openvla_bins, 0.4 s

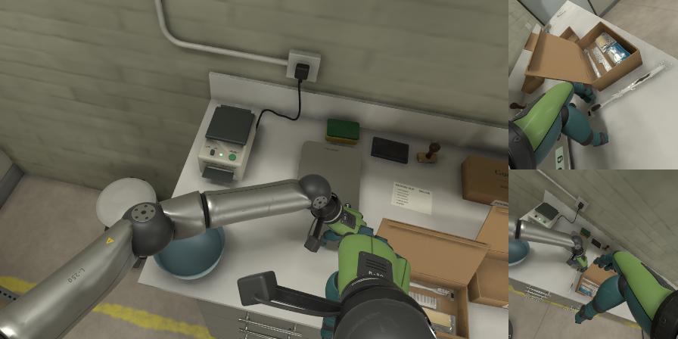R 107 147 475, -3 55 84, 35 -78 52, 96, tips 15 -12 123, 21 106 124, 4 106 125, -13 107 122, -28 104 102. L 212 188 905, -3 55 83, -97 -21 10, 73, tips 15 -3 125, 24 -90 126, 6 -91 125, -10 -40 66, -22 -39 59. Camera 880, 3 -55 -84

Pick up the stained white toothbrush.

128 128 128 128 128 128 255 128 128 128 128 128 128 128 128 128 128 128 128 128 128 128 129 132 134 128 128 128 192 128 128 128 128 128 128 128 128 128 128 128 128 128 128 128
